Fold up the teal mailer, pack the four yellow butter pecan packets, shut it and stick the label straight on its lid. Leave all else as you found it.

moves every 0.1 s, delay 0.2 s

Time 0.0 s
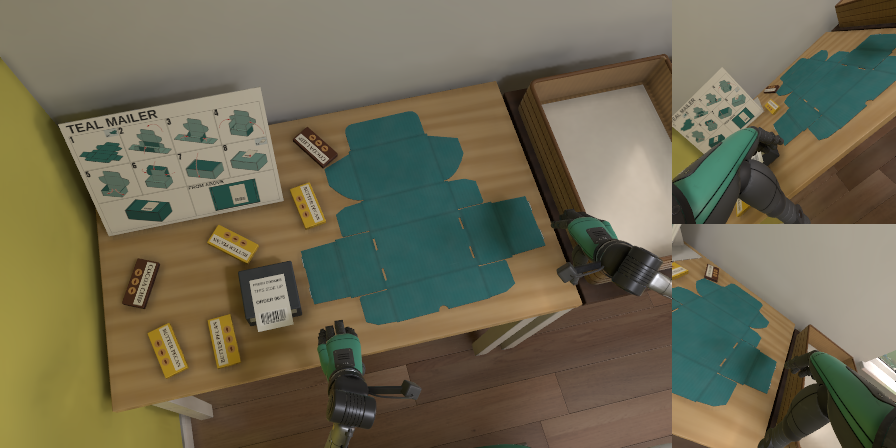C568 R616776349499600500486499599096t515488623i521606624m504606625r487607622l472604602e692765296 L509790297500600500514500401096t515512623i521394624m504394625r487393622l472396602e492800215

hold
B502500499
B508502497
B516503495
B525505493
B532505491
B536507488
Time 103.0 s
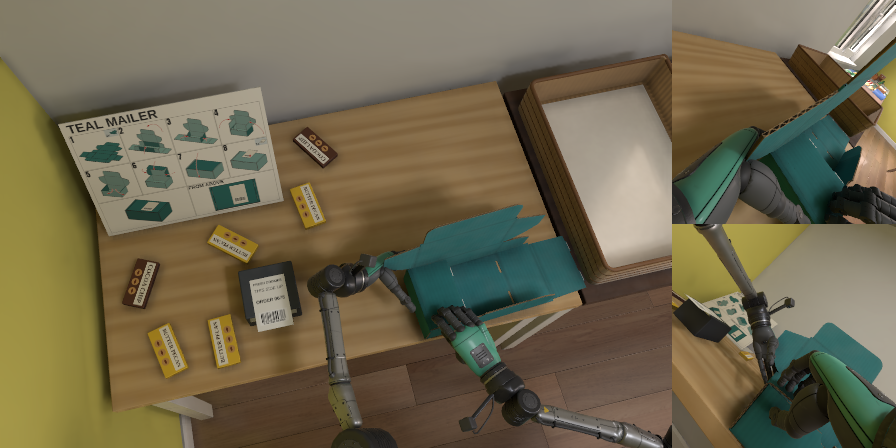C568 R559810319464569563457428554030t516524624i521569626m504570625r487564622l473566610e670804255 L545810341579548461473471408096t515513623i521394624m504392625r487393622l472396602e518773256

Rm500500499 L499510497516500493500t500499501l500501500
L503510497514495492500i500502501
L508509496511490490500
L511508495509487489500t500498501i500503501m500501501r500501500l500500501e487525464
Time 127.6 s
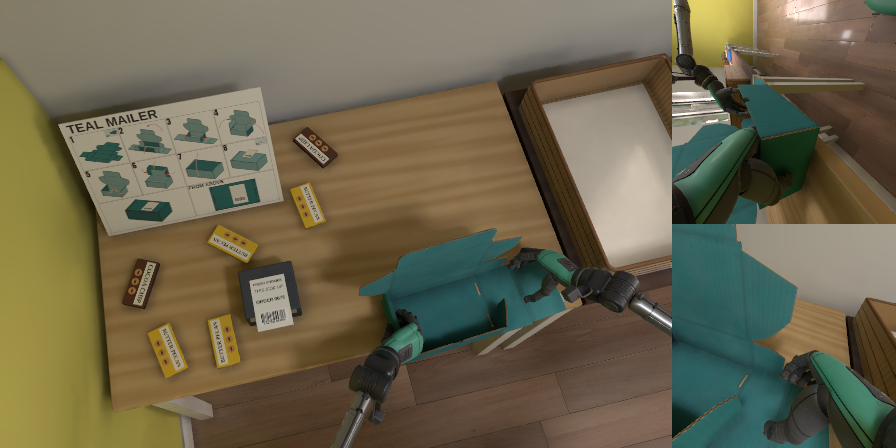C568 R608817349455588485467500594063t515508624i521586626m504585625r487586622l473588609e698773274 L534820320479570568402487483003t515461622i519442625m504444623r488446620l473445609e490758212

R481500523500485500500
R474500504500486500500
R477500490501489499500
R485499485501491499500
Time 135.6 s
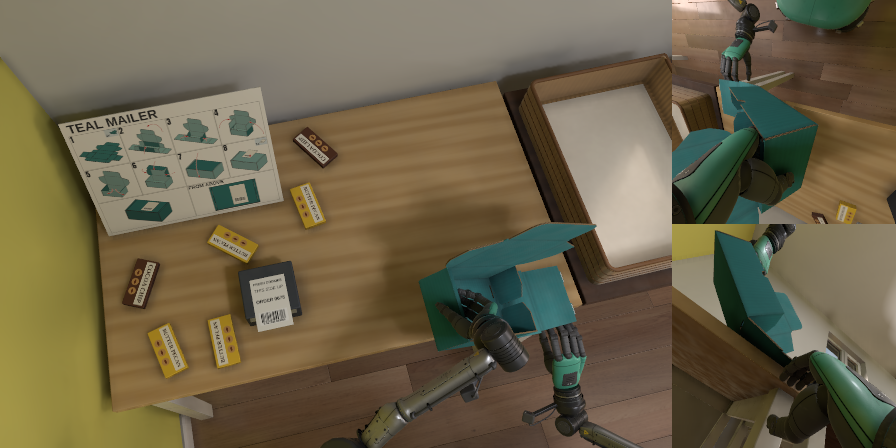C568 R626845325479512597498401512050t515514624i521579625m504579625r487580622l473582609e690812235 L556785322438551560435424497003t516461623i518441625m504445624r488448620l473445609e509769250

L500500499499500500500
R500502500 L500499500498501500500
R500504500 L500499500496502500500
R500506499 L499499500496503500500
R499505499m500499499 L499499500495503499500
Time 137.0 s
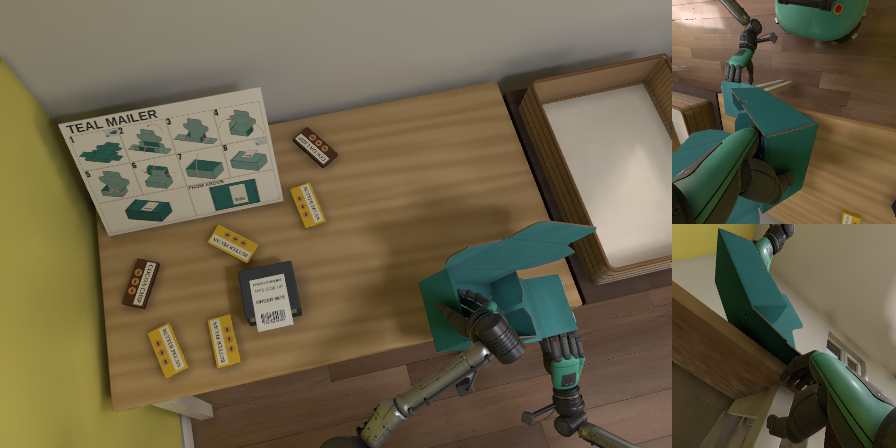C568 R627845325480512597497401511049t515514624i521579625m504579625r487580622l473582609e691812234 L555785322441556559434425505003t517461623i521441626m504445623r488449620l473445609e509769251

R508458502500490495500 L495506499501500499500
R504457502499485493500m500501500 L489511498501500496500
R500458502498482491500 L483519497502500491500t497465480
R495458501496481490500 L479525495503500486500
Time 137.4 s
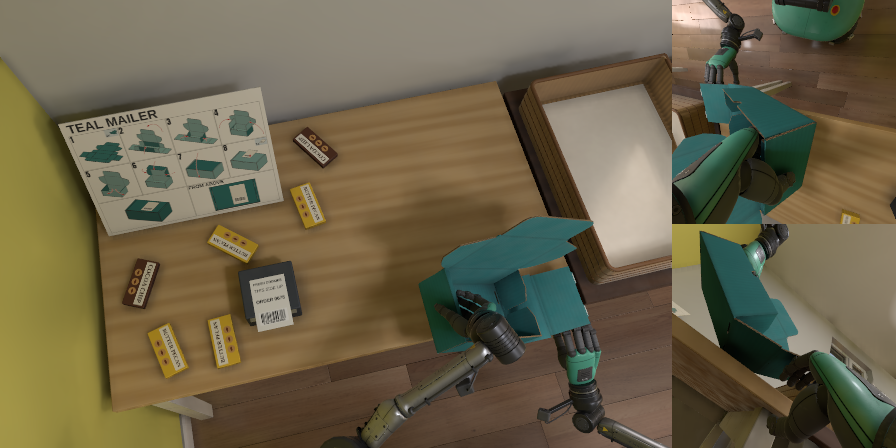C568 R630829326472513595490401510049t515514624i521579625m504579625r487580622l473582609e708805235 L554787322441556559434425505003t517461623i521441626m504445623r488449620l473445609e507769248

R494466500496485491500 L482523495503500487500
R497481499497492495500 L490512497
Ri500501500
R501500501500500500500
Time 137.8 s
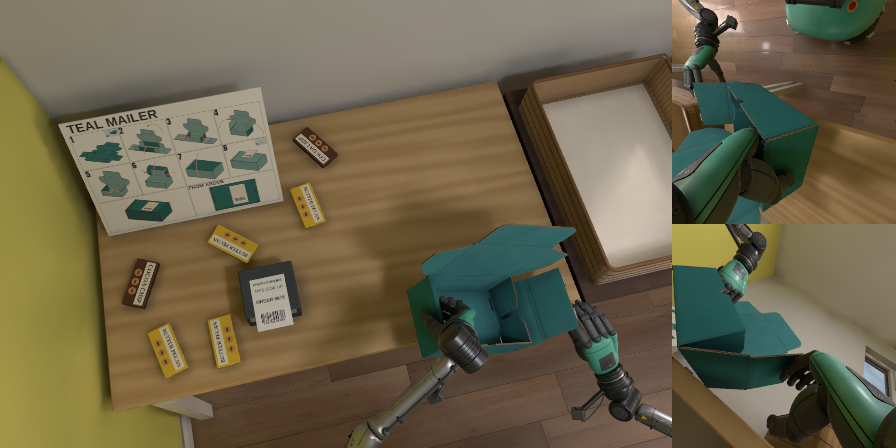C568 R627815326454522586475404511050t515514624i521579625m504580625r487580622l473582609e720794237 L547796320451563561422437502003t516461623i521441626m504445623r488449620l473445609e499769235

hold
R498498501500499499500 L499502500500500499500
R488490503496496494500 L493510500501499494500
R478480506492493488500 L487520501501498489500
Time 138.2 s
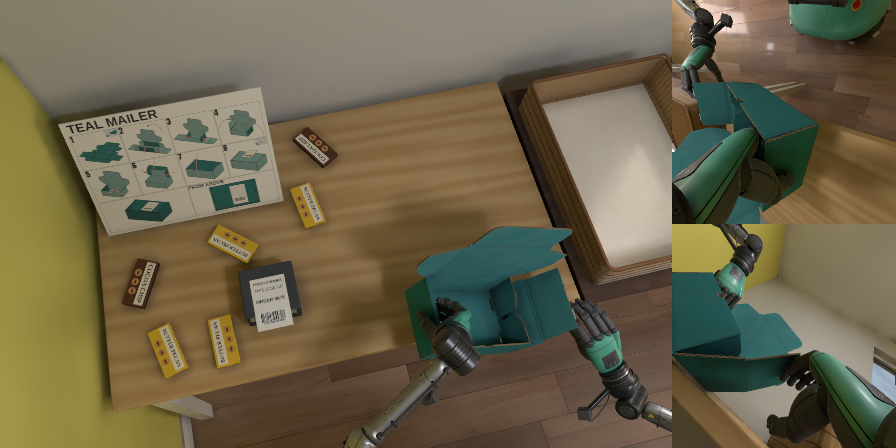C568 R628815326453523586474404511050t515514624i521579625m504580625r487580622l473582609e720794238 L547796320451563561422437503003t516461623i521441626m504445623r488449620l473445609e499769235

R472474507490492484500 L483526501502498487500
R472475506489492483500 L484527501502498486500
R475479504490493486500 L488522501502498489500
R479483502491494489500 L492518502502499492500
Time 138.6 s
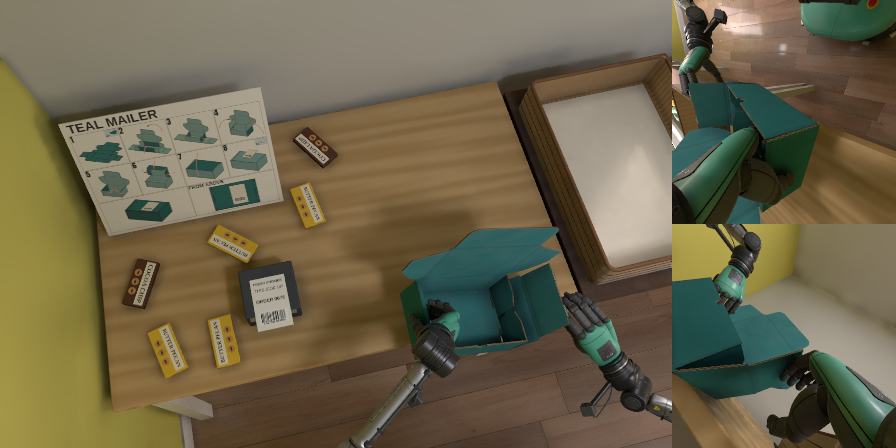C568 R619808328451539578457411518050t515514624i521579625m504580625r487580622l473582609e721791241 L543804321460568561414450499003t516461623i521441626m504445623r488449620l473445609e495768225

R482486502492495490500 L494515502502499493500
R482488504491496489500 L494516501501499493500
R481488505490498487500e499449546 L493517501501498493500
R480489505488498485500e492448544 L493520501501498492500e497496493
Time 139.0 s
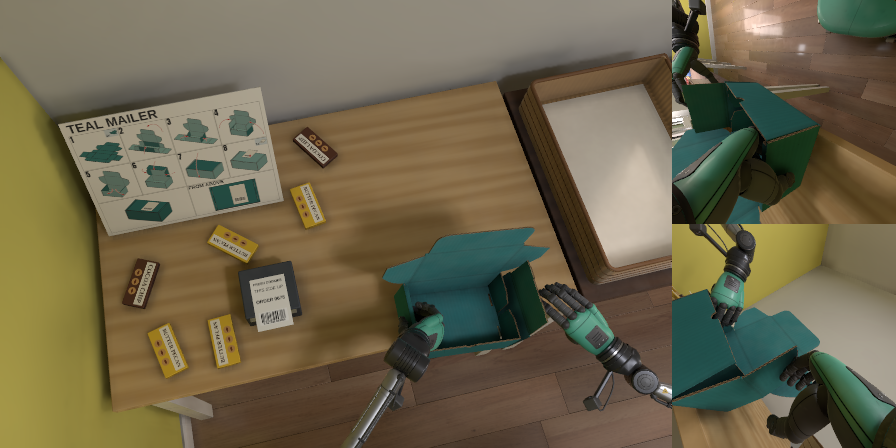C568 R611802329453556569442422524050t515514624i521579625m504580625r487580622l473582609e721783251 L540811322468571562408462496003t516461623i521441626m504445623r488449620l473445609e493766220

R477488505487498484500e484445543 L493522502502498491500
R478487505487498485500e479446538 L494520501502498492500
R487491503492499490500 L495512500
L497509499t498465480r500503499
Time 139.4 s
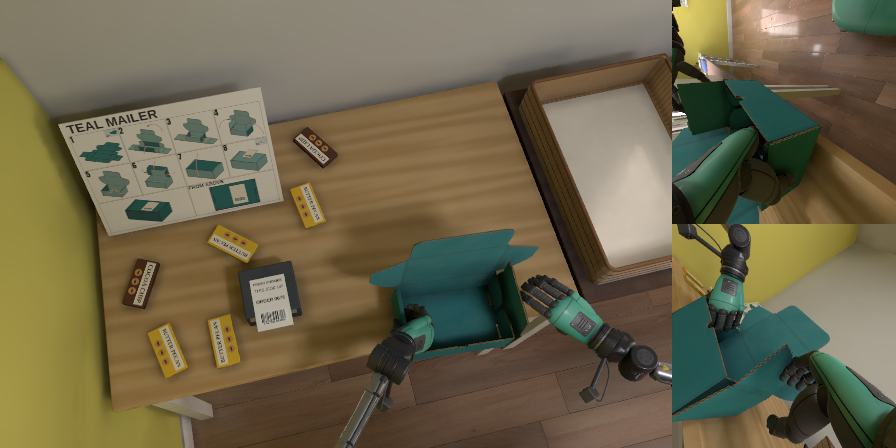C568 R602798331464574557428439533050t515514624i521579625m504580625r487580622l473582609e715762268 L537819322475573564404474493003t516462623i521442626m504445623r488449620l473445609e492765217

hold
L498508500
Ri501501500
R498500501
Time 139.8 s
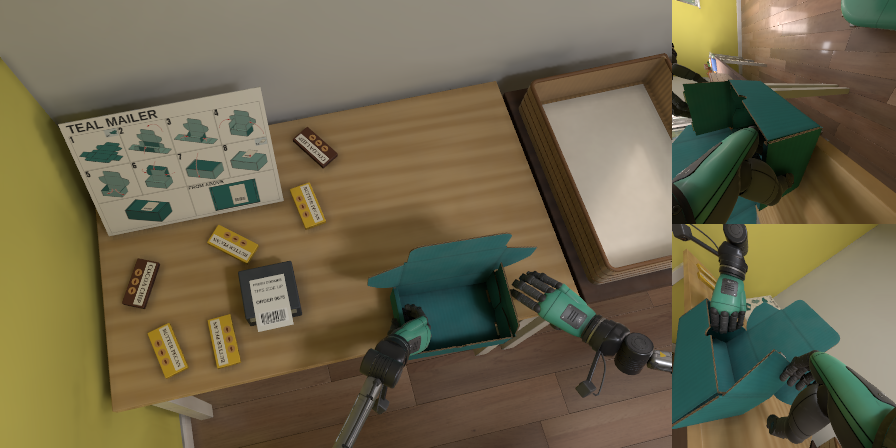C568 R601796330468579553424445536050t515514624i521579625m504580625r487580622l473582609e714758270 L537820322477572565403476492003t515462623i521442625m504445623r488449620l473445609e492765217

R498500501
R497500502
R497500502i500501500
hold
Lm501507497r501504498
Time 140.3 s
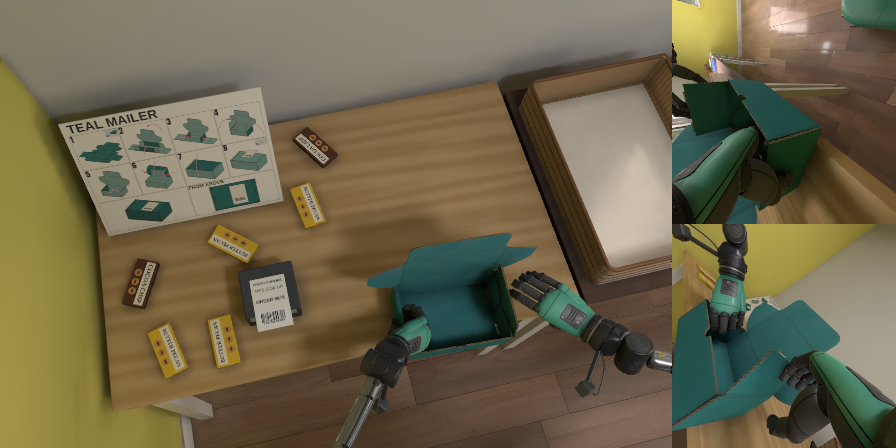C568 R600796331468578553424445535050t515514624i522579625m504580625r487580622l473582609e713759270 L537820322477573565403476492003t515462623i521442625m504445623r488449620l473445609e492765217

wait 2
R497497499496500493500t500495500i499507500m500505500r500505500l500502501
R494495496494501486500i499508500
R488495496497499482500i499508500l500503500
R482501496502495483500i500505500l500502500
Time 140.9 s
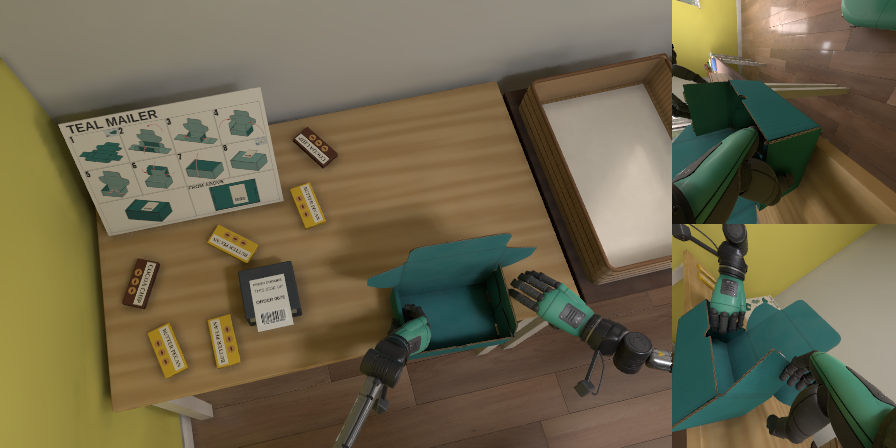C568 R600796330473581551421450537055t515512624i521582625m504582625r487582622l473584609e711751273 L537820323476573565403476492003t515462623i521442625m505445623r488449620l473445609e492765217

R479507498508492485500i501503500
R478512499511490488500
R480516500512488492500i502502500
R484518501511485496500
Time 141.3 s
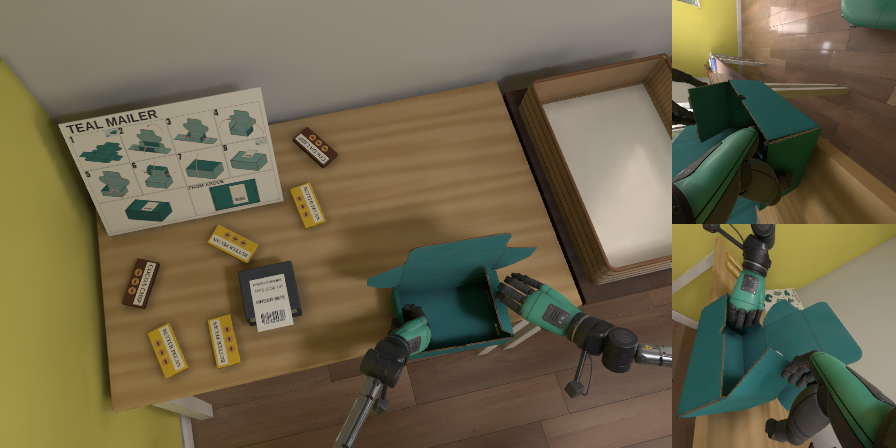C568 R594797329488583554410467529061t515510624i520586625m504584625r487585622l473587609e701744278 L537820323477573565403476492003t515462623i521442625m505445623r488449620l473445609e492765217

R490519503509483498500i502501500
R494519504507481500500t500501500i501499500m500499500r500499500l500499500
R495518506505481500500t501504500i500498500
R495518505503483499500t501510500i500495500m500498500
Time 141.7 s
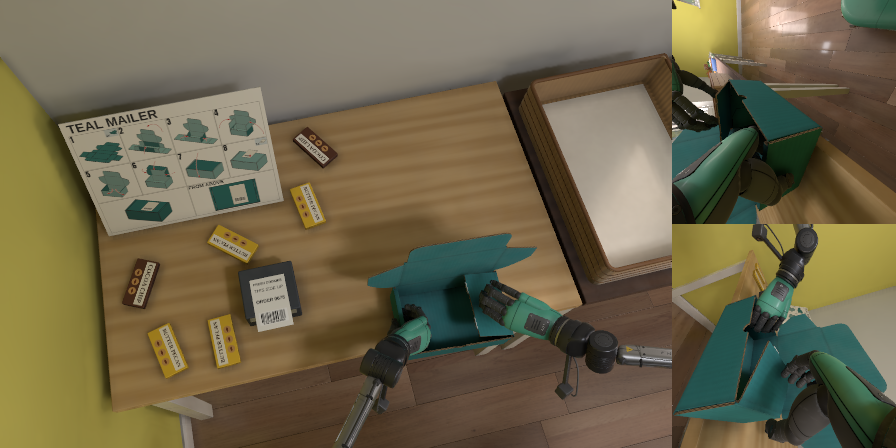C568 R588803329480575563405470506061t515509624i521587625m504584625r487585622l473586610e699749279 L537820323477573565403476492003t515462623i521442625m505445623r488449620l473445609e492765217

R495515505500488496500t501516499i500492500m500496500
R496513505496492493500t500499500i500498500m500498500r500497500l500499500
R496512505493495490500t501505500i500497500r500494500l500495500
R497512504491497489500t503518497i500491499m500497499 L498508500498500500500t500464480i498524489m500506498
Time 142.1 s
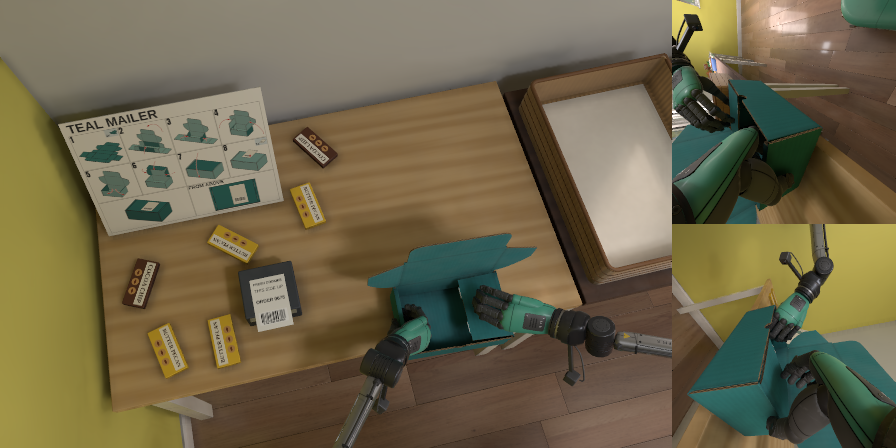C568 R586809331469574560405473485052t513514624i521582625m504581625r487584622l473585610e695744281 L537820323476573565403476492003t515462623i521442625m505445623r488449620l473445609e492765217

R500511504490498489500t504535492i500483498m500492499
R501511504489499489500t505543486i500479496m500490498
R499513503488499489500t506536489i500483497
R497514501488499490500t507528491i500485497m500491499r500495500l500495500e451480496
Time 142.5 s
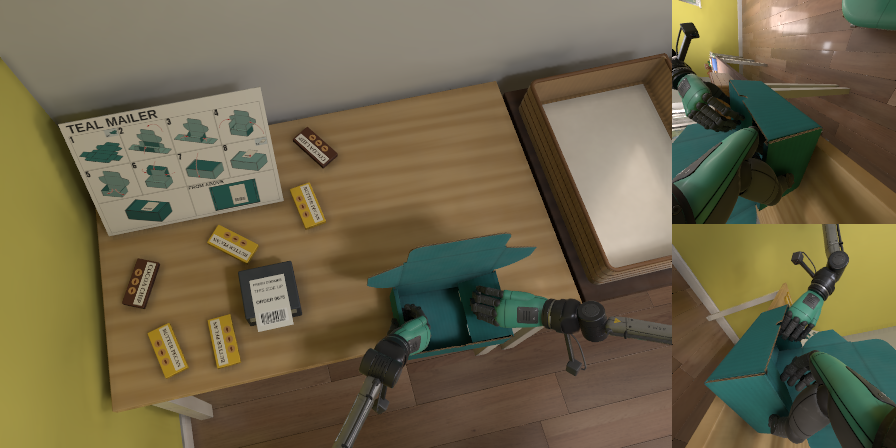C568 R587813332478584550403484483037t512523623i520574625m504576624r487578622l473580610e679727282 L537820323477573565403477491003t515462623i522443625m505445623r488449620l473445609e492765217

R495516500488499491500t506517495i500493499m500496500r500492500l500492500e460492496
R496518499488499492500t505508499i500500501m500500501e473505500
R497521499488499492500t504502500i500505501m500504501e481515503 Le501504502
R498521500490500494500t504499501i500505501m500505501e489518504
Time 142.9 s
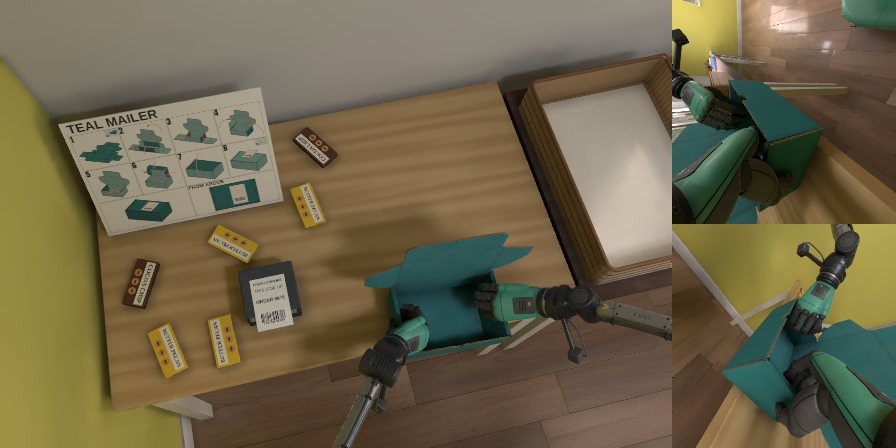C568 R588817333489592537402495483018t512533621i520564623m504567623r487572622l473574610e665721280 L536820323476573564403476491003t515463623i522444625m505446623r488450619l473445609e492765217

R499514501494500496500t502497501i501504500m500504501e493513503
Rt500495501i501502500
Rt499499501i501498500m500498501r500497500l500496500 Lt501462478i498522489m500504498
R500500501500501500500t501500501
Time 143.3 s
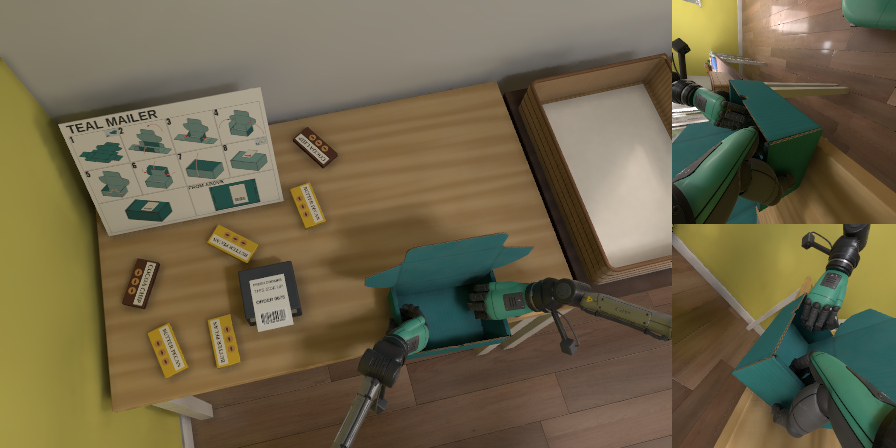C568 R588823332495596526402500482029t515528623i521573625m504573625r487570622l473573610e661726281 L536820323476573565403477491003t515463623i522443625m505446623r488450619l473445609e492765217

Rt501494501i500500501m500501500r500504500l500504500
Rm500502500r500506500 Li500521490
hold
Rr500502500
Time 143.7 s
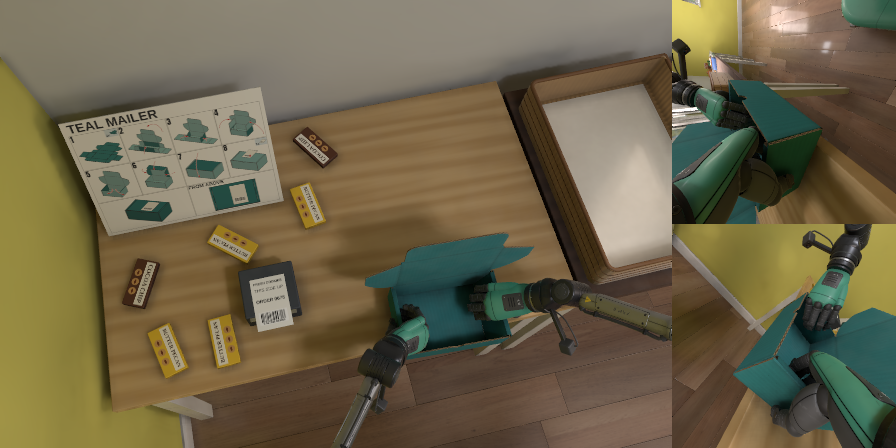C568 R588823332496597526401500483035t515523624i521574626m504573625r487572622l473574610e661726281 L536820322476573564403476491003t514463623i519443625m505446623r488450619l473445609e492765217

L500501501500500500500
hold
hold
hold
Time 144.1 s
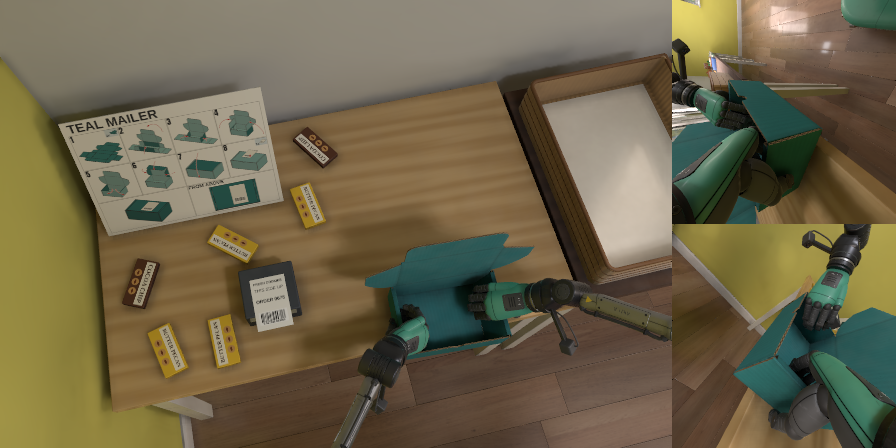C568 R588824332496597526401500483038t515521624i521574626m504574625r487574622l473576610e662726281 L536820322477573565403477491003t515462623i519443625m505445624r488449620l473445609e492764216

hold
Ri500498499
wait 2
Ri499498500
hold
L500500500500500500500
hold
Ri500498500
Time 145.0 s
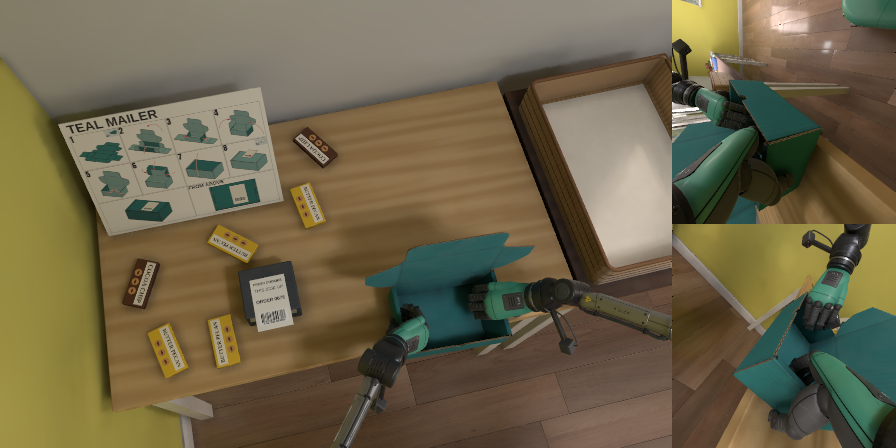C568 R588824332496597526401500483038t515521624i520574625m504574625r487574622l473576610e662726281 L536820323477573565403477491003t514462623i519442625m505445624r488449620l473445609e492764216

Lt502463479m500507497
Ri501498500
hold
hold
Ri500498499
hold
R500500500
hold
R500500500i500498500
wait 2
